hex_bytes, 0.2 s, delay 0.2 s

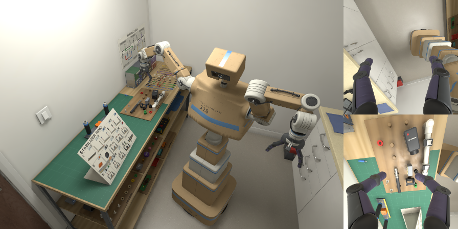R -228 944 1580, 0 100 0, 88 0 -48, 64, tips 0 -40 141, 0 40 141. L 541 780 610, 0 100 0, -77 0 64, 126, tips 0 75 146, 0 -74 147. Base. Camera 1164, 1 65 76, 100 -1 0

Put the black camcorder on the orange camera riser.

8018047FD8008008007EC8008008008008008007FE7FC8018008008000008008008008008008007F68317D4
